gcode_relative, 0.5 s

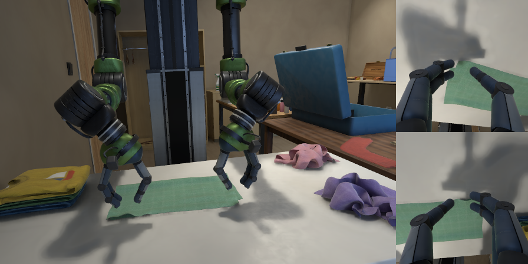R 515 -104 869, -1 -1 -100, 10 -100 0, 28, tips 0 -23 146, 12 22 147, -12 22 146. L 469 163 871, 0 0 -100, 27 -96 0, 28, tips 0 23 146, 12 -22 147, -12 -22 147. Base. Camera 1055 51 1149, -97 3 -24, 4 100 -4

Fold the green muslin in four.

T1 G91 G1 X-25.6 Y64.5 Z9.8 A0.0 B-0.3 C2.0 S32.0
T2 G91 G1 X-83.6 Y3.1 Z9.2 A-0.1 B-0.2 C3.2 S32.1
